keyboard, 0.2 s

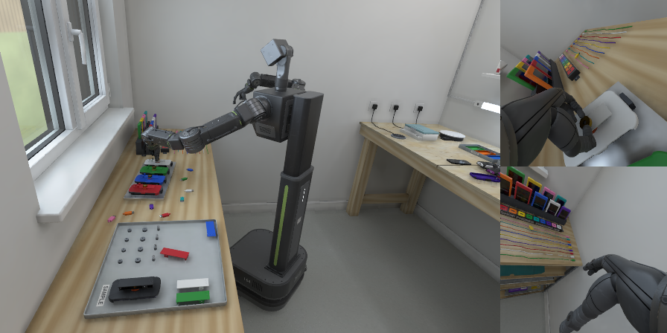R -29 442 1966, 0 100 1, -83 0 56, 81, tips 13 -11 103, 20 90 104, 5 89 105, -8 34 55, -18 33 50. L -456 680 1483, 1 100 -1, 15 -1 -99, 8, tips 15 -25 91, 15 -52 93, 5 -38 60, -9 -34 54, -18 -34 48. Base. Camera 1525, 3 42 91, 100 -8 0

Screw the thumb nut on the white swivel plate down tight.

R> x1 L> x8 thumb -2 -1 0 index 1 0 -1
